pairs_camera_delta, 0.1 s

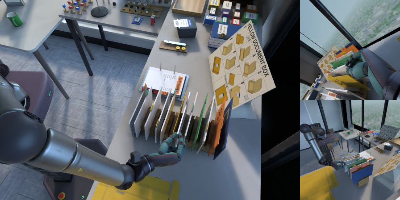R 100 133 718, 40 -69 60, 92 33 -23, 0, tips 15 40 124, 27 53 125, 7 54 125, -9 41 57, -20 38 54. Base. Camera 882, -2 -54 -84

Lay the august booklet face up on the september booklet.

position x=-1 y=-32 z=-56 rotation rx=+0.0 ry=+0.0 rz=-0.1 thumb thumb_x=+5 thumb_y=+36 thumb_z=-21 index index_x=-7 index_y=-15 index_z=-8 middle middle_x=-2 middle_y=-20 middle_z=-12 ring ring_x=+0 ring_y=+0 ring_z=-1 little little_x=+1 little_y=+0 little_z=+0
